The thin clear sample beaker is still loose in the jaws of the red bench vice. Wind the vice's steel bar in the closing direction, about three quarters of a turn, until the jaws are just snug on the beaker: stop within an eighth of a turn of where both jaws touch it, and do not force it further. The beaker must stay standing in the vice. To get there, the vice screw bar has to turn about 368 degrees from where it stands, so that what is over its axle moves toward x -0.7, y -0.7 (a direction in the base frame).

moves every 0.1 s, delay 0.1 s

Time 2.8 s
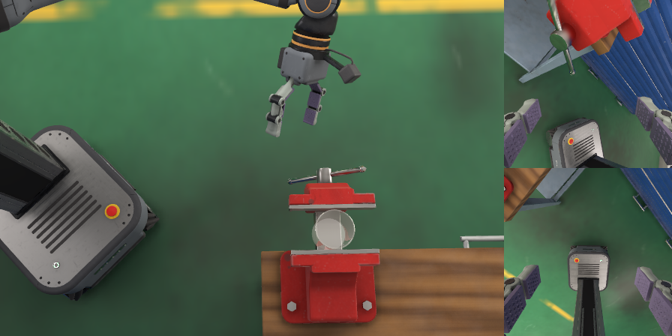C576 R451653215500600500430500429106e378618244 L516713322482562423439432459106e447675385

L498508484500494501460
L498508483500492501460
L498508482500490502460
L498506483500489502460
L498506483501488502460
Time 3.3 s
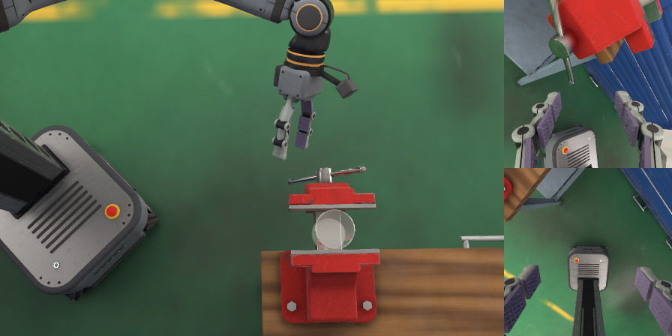C576 R451653215500600500430500429106e378618244 L516717314489561422446430452065e446677386

L498506483501488502460
L498507483501489502460
L498509484500490502460
L498511486500493502468
L498514488500495501500
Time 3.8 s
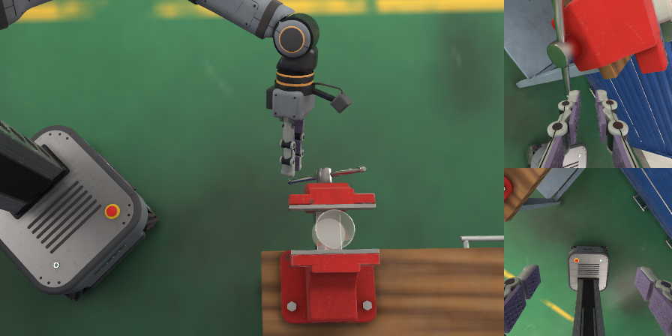C576 R451653215500600500430500429106e378618244 L516721307499562422456429444011e444677388

L500516491
L502520495501498499500
L508526498502498499500
L515531500503497498500
L527533500503495496500
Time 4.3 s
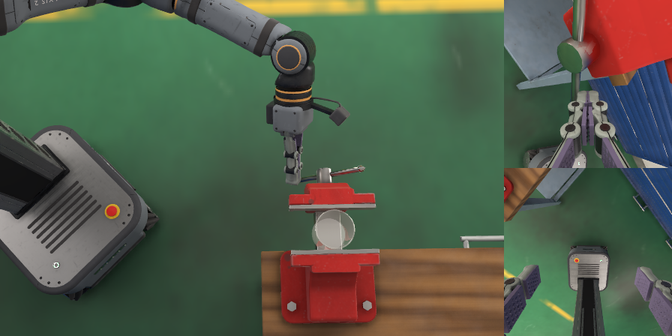C576 R451652215500600500430500429106e378618244 L518729304502563422458430442000e443684383

L539530500503493495500
L547518500502492494500
L550503500501492494500
L547484500499492493500
L541472500498493494500
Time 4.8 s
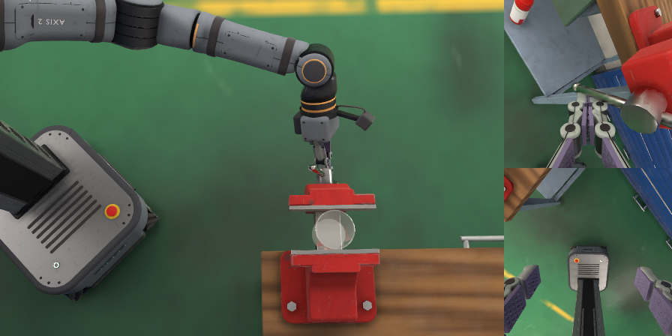C576 R451653215500600500430500429106e378618244 L536738304514564425459434437000e448691366

L532458500497494494500
L521448499496496496500
L505444499496498497500
L490442498495500499500
L473448497496503501500
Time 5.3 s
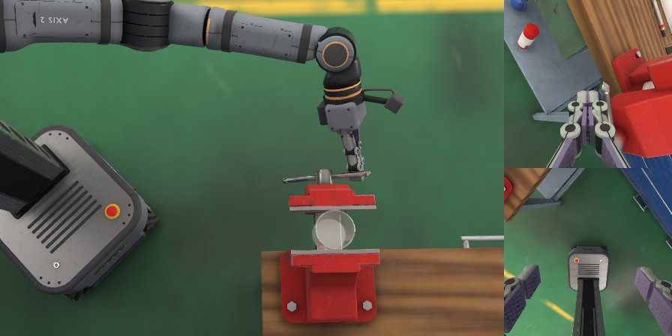C576 R452653215499600500430500429106e378618244 L546721304522560423460434437000e453685362

L460457496496506503500
L450471496497508505500
L444485496498510507500
L443504496500510507500
L448520497502509507500
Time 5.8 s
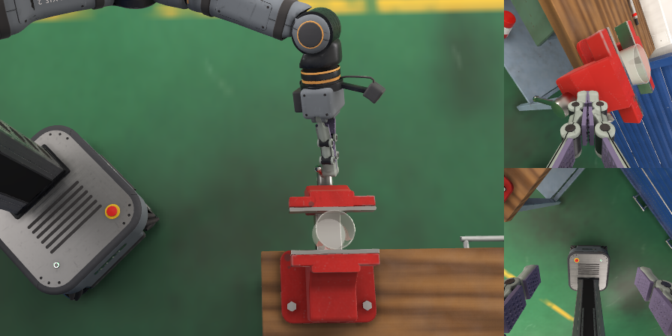C576 R451653215499600500430500429106e377618244 L530709303512557419458429443000e448680379

L458534498503507506500
L469540499504505505500
R496500500 L483538500504503503500
L492531500
L498519500
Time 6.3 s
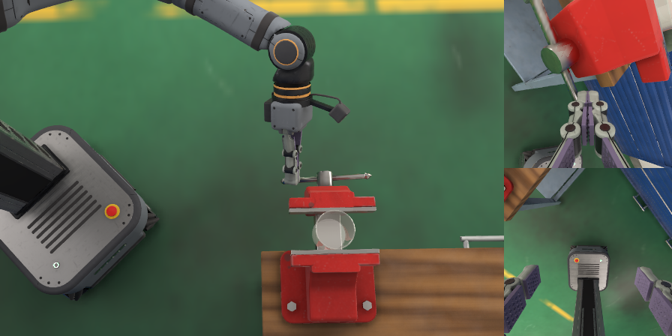C576 R451653215500600500430500429106e377618244 L517723303502561421459429444000e444680386

L499509500501500500500
hold
hold
hold
hold
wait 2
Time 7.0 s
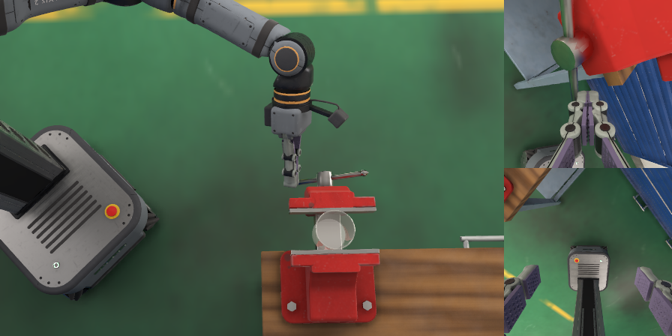C576 R451653215500600500430500429106e378619243 L517727302501562422459429443000e443684384

L500498501
hold
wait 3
L498501500501500500500
L499504500
L499506500
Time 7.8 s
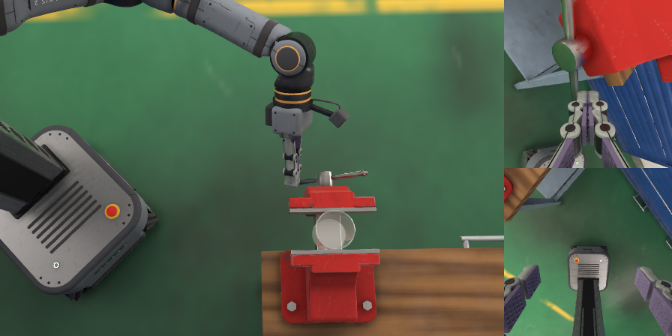C576 R451653215500600500430500429106e378619243 L517726303501563422459429443000e443684383

L500507500501500499500
R497500501 L500505500
L500504500
L500503500
hold
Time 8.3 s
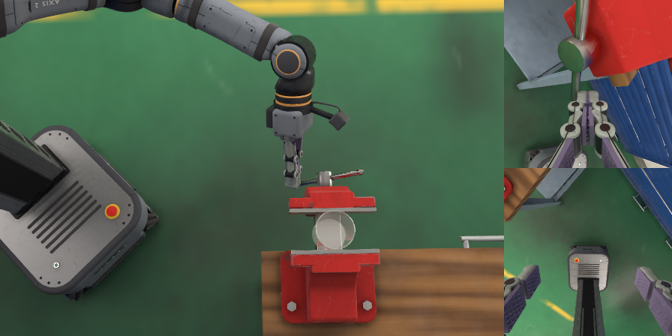C576 R451653215500600500430500429106e378619243 L518729302502563422458430442000e443686382

L500503500501500500500
L500503500
L499499500500500500500
L498498501
hold
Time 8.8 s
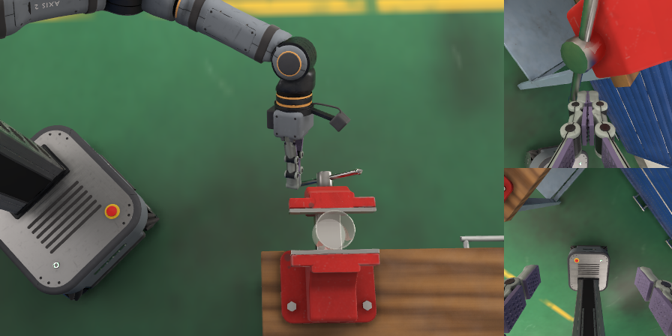C576 R451653215500600500430500429106e378619243 L518730302502563423458430442000e443687381

hold
hold
L498498500
hold
L496497503501499500500
L494495507
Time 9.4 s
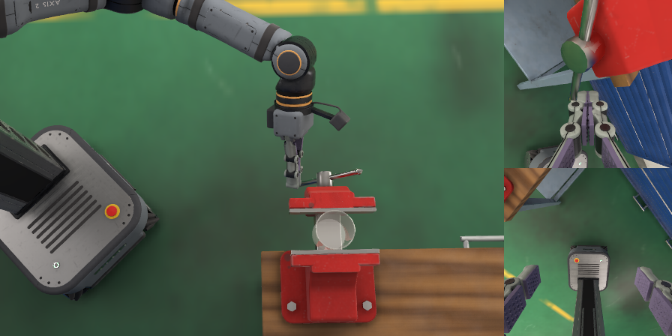C576 R451653215500600500430500429106e378618243 L518729302502563423458430442000e443686382

L492496514
L493500520
L494506525
L495509527
L496508522
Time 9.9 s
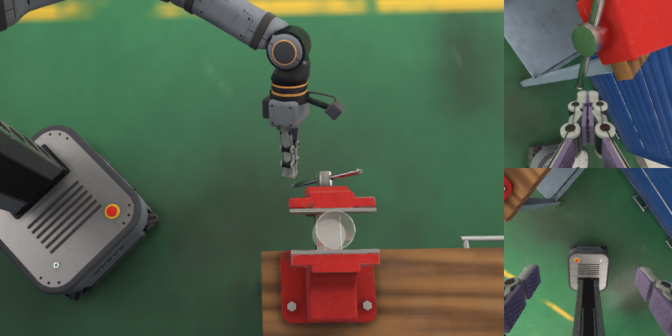C576 R451653215500600500430500429106e378618243 L516730308502564423459431441000e442680388

L497504513
hold
hold
hold
hold
hold
